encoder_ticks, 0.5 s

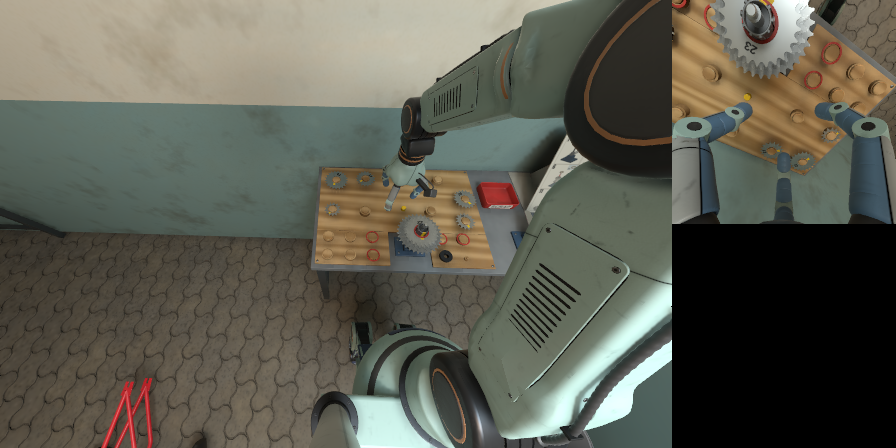R joints -8 16 114 -3 43 -81, 417 53 972, -1 -2 -100, -1 100 -2, 80, tips 0 -48 147, 41 24 147, -42 24 147. Torso joints 277. Base. Camera 36 212 1507, 46 2 -89, 4 -100 0
1961,2227,3340,2017,2542,1126,80,0,-48,147,41,24,147,-42,24,147,277,0,0,2048

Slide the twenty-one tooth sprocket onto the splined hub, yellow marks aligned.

1874,2394,3083,2016,2628,1280,81,0,-49,146,42,24,147,-42,24,147,277,0,0,2048
